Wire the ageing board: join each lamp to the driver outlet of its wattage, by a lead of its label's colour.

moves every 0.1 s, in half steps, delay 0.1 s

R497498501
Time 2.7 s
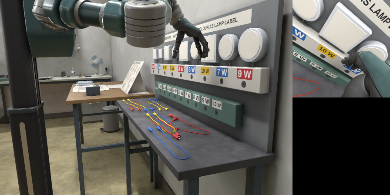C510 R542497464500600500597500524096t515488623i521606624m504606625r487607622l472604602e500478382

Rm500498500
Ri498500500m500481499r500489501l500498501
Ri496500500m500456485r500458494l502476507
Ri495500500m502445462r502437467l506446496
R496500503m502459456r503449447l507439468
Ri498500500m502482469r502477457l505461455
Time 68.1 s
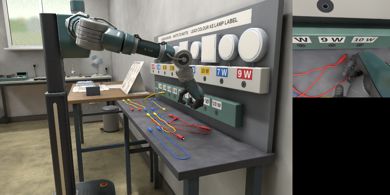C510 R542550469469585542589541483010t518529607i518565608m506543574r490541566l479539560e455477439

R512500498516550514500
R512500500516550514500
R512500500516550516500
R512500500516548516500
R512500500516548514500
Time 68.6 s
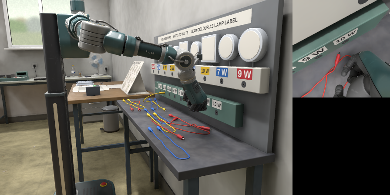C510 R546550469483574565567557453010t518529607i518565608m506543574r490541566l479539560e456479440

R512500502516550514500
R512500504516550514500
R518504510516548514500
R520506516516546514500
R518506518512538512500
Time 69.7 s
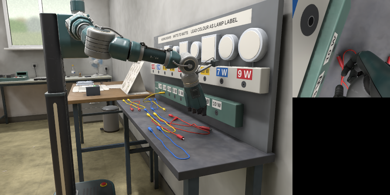C510 R555552473518559579519577439010t518529607i518565608m506543574r490541566l479539560e460484443

R488502498482514492500t499489502i499511500
R482504496472520490500t498487503i498515504
R480508496466524489500t497484511i498516511
R480510496462528487500
R478510496462530487500
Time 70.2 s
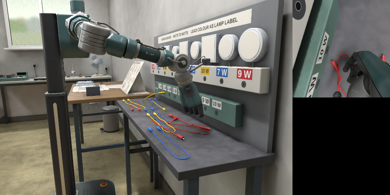C510 R552554471531571563515562423032t516515612i515581613m506543574r490541566l479539560e456479440

R480510494460530487500t498498501
R480512494460530485500t500499500
R482514496460530485500t501500500e516534520
R484518496460530485500
R494528500460530485500
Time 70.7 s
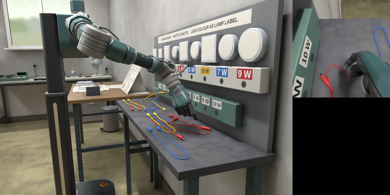C510 R548558467553581523497529404042t514507618i515586619m506543574r490541566l479539560e457484442

R500538502464528487500
R504536504470522488500e517576554
R502528502478516492500e507566546
R498516500488510496500
R498504500
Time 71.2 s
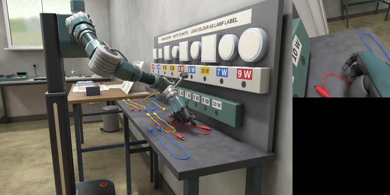C510 R549566466564576487478501402042t515508618i515586619m506543574r490541566l479539560e461501453

hold
hold
R514512500e502516514
R530524496e504532530
R530532494e503538534
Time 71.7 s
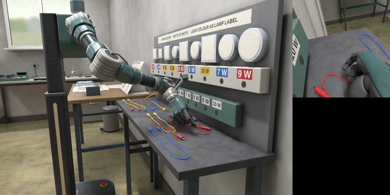C510 R550567466564575485477500403042t515508618i515586619m506543574r490541566l479539560e462504456

R522530494e498534530
R506522492e494524518
R494512486e488512504
R484504478e480508494
R480504470e472510490
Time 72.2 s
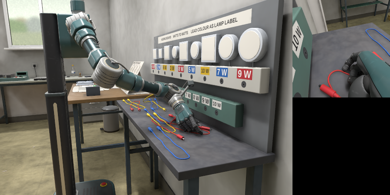C510 R555574464564575485477500403041t515507618i515584619m506543574r490541566l479539560e461511462

R477504464i499503500e470510488
R479500464e470508488
R486486478i499505501e476506490
R492472494500498500500t499503496i499500496e486498490
R498472508500488504500t501509489i501491489e492486482
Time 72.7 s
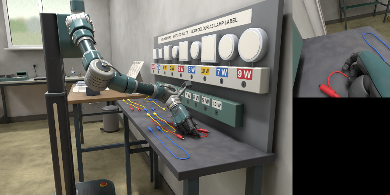C510 R551573456564576485477500403042t515507618i515586619m506543574r490541566l479539560e454513459

R500482514498476510500t501512489i501488489
R500488514498470512500t502511492i502489493
R500490514500470512500t501509497i501490498
R500490512500472510500t501510499i500495500
R500490512500474508500i501495500
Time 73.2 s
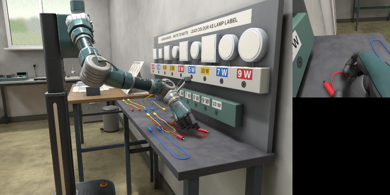C510 R551569459559581497496498400020t517522606i517571607m506543574r490541566l479539560e451508453

R500492512500474508500t500502500i500500501
R500492512500476508500t500499499i501493498m500500499r500500498l500500499
R500492510498480508500t500496500i500498500m500501500r500499500l500499500
R498494510498482508500t500502500i500498500l500499500
R500494508500484506500t501505499i501496499m500500499r500500499l500500499
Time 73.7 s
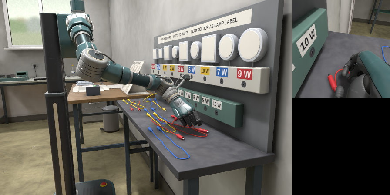C510 R551568462552585509519499402012t517527606i518564607m506543574r490540565l479539559e450502448

R500494506500486504500t500501500i500500501m500500501r500501500l500501500
R498496506500490504500t500501499i500498499m499500500
R498496504500492504500t500499501i499502501m500500501r500500501
hold
hold
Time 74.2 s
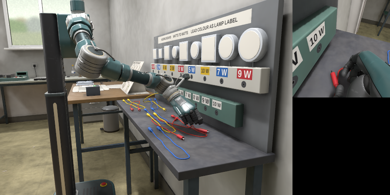C510 R551567464546587514530500405009t517529606i518563607m506544574r490540566l478539559e450499446

hold
R496490500500508500500t499494501i499506500
R494484498500518500500t499489502i499511500e508502504
R492488494500528498500t498486504i498515504e510510512
R488496490500534500500t497484511i498515511e510520518
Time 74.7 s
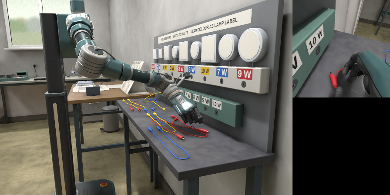C510 R551565463547588512524500403018t517524607i517570608m506544574r490540566l478539560e451499447

R486500486500538500500t498489509e512524522
R486502484500538500500i500505506
R490502486500530500500t499498501
R492500492500520500500t500500501
R494500496500510500500t501500500
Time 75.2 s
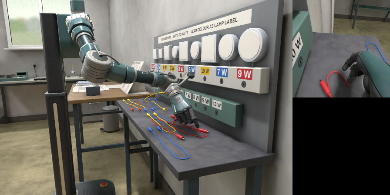C510 R549565459549587497493500400042t514508618i515586619m506544574r490540566l478539560e454505452

hold
hold
hold
R510514500
R520528498
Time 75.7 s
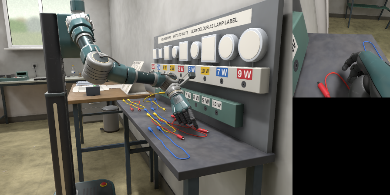C510 R548566458548587495489500401042t515508618i515586619m506544574r490540566l478539560e454505452

R520534500500502500500
R514532498
R504522496
R492512490
R484504482
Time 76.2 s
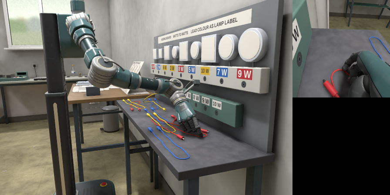C510 R552574457548587494488500401042t515508618i515585619m506544574r490540566l478539560e457510458

R480502476
R476502472i499503499
R474502470
R474502470i498503500e484480476
R474500468
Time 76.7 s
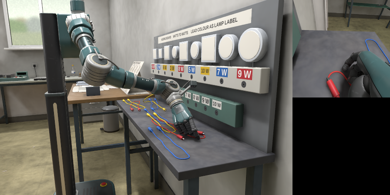C510 R547574450548587495488500401042t516507618i515585618m506544574r490540566l478539560e453507453

R474500470i499502501
R476498472
R484484484i499503500
R494472498500496500500t500502497i500499496
R500472510498482500500t501509489i502491489
